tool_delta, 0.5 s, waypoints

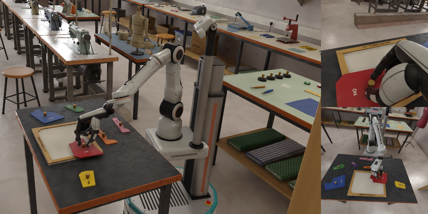R -310 866 1468, -13 90 -42, -98 -4 22, 9, tips 21 45 177, 22 89 178, 9 61 106, -14 57 94, -30 55 85. Base. Camera 1711, 3 40 92, 100 -8 0

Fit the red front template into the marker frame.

R500500500500500500491t500506498i500492499m500501494r500500496l501501496 B500500500
